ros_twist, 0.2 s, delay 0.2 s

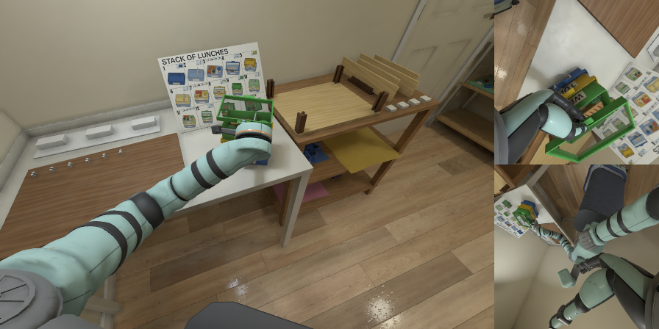R 139 -453 630, 38 83 41, -28 53 -80, 81, tips 13 -10 103, 18 89 104, 3 90 105. L 601 180 196, 93 36 5, -5 0 100, 0, tips 11 -31 104, 18 -42 105, 5 -44 104. Base. Head 16 42. Camera 136 21 570, 63 21 -75, 28 -96 -4

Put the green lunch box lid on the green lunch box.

right_twist: {linear: {x: 0.000, y: 0.000, z: 0.000}, angular: {x: 0.00, y: 0.00, z: 0.00}}
right_gripper: {position: 0.081}
right_thumb: {thumb_x: 0.000, thumb_y: 0.000, thumb_z: 0.000}
right_index: {index_x: 0.000, index_y: 0.000, index_z: 0.000}
right_middle: {middle_x: 0.000, middle_y: 0.000, middle_z: 0.000}
left_twist: {linear: {x: -0.010, y: 0.000, z: -0.046}, angular: {x: -0.19, y: -0.04, z: -0.10}}
left_gripper: {position: 0.000}
left_thumb: {thumb_x: 0.000, thumb_y: 0.000, thumb_z: 0.000}
left_index: {index_x: 0.000, index_y: 0.000, index_z: 0.000}
left_middle: {middle_x: 0.000, middle_y: 0.000, middle_z: 0.000}
cmd_vel: {linear: {x: 0.000, y: 0.000}, angular: {z: 0.00}}
head: {pan: 0.00, tilt: 0.00}
